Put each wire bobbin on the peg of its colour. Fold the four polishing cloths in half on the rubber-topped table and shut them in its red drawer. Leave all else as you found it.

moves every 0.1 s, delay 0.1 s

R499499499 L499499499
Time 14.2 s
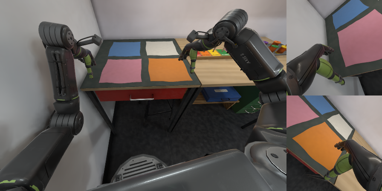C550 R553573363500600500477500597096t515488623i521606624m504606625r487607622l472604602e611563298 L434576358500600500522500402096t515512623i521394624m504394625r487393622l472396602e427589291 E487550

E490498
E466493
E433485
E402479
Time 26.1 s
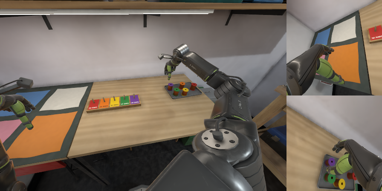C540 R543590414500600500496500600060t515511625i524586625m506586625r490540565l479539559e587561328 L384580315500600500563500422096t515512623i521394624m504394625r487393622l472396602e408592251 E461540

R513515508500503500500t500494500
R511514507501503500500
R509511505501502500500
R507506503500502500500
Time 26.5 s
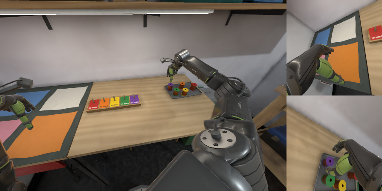C540 R549598418500600500501500600064t515508624i524586625m506587625r490540566l479539559e587562328 L384580315500600500563500422096t515512623i521394624m504394625r487393622l472396602e408592251 E461540

R503503501
R501500500
hold
hold
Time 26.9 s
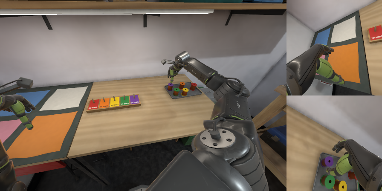C540 R552601420500600500503500600064t515508624i524586625m506587625r490540566l479539560e587563328 L384580315500600500563500422096t515512623i521394624m504394625r487393622l472396602e408592251 E461540

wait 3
R499497497
hold
hold
R500498498
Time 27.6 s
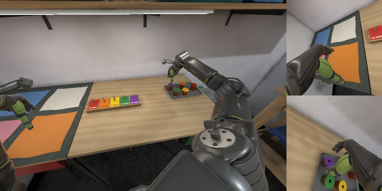C540 R551600420500600500503500600064t515508624i524586625m506587625r490540566l479539560e587563328 L384580315500600500563500422096t515512623i521394624m504394625r487393622l472396602e408592251 E461540

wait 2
R501500499
R502502499
R503506500
R505510501
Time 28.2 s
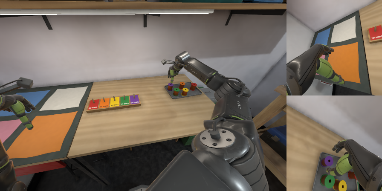C540 R552601420500600500503500600064t515508624i524586625m506587625r490540566l479539560e587563328 L384580315500600500563500422096t515512623i521394624m504394625r487393622l472396602e408592251 E461540

R505514501501500500500
R505515501
R504513501
R503512500
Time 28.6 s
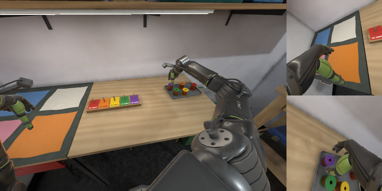C540 R554607421500600500503500600064t515508624i524586625m506587625r490540566l479539560e588563327 L384580315500600500563500422096t515512623i521394624m504394625r487393622l472396602e408592251 E461540

R501512499
R500511498
R499510499
R499509499
